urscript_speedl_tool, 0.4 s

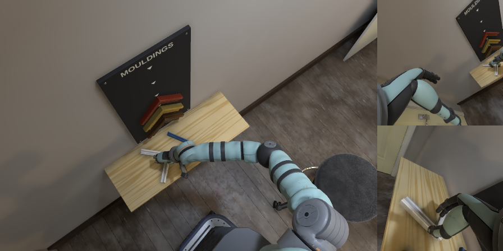R -103 1191 247, 1 100 0, -99 1 15, 32, tips 13 17 104, 18 62 105, 3 61 105. L -161 597 -157, 0 100 0, 75 0 -66, 81, tips 13 10 103, 18 -89 104, 3 -89 105. Base. Camera 1235, 0 95 33, 100 0 0

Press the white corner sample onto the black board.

speedl(in_tool([-0.002, 0.003, 0.065, -0.02, 0.01, 0.02]), a=5) # right
rq_move(185) # right
set_thumb([0.000, 0.013, 0.000]) # right
set_index([0.000, -0.013, 0.000]) # right
set_middle([0.000, -0.012, 0.000]) # right
speedl(in_tool([0.000, 0.000, 0.000, 0.00, 0.00, 0.00]), a=5) # left
rq_move(0) # left
set_thumb([0.000, 0.000, 0.000]) # left
set_index([0.000, 0.000, 0.000]) # left
set_middle([0.000, 0.000, 0.000]) # left
set_base([0.000, 0.000, 0.000])
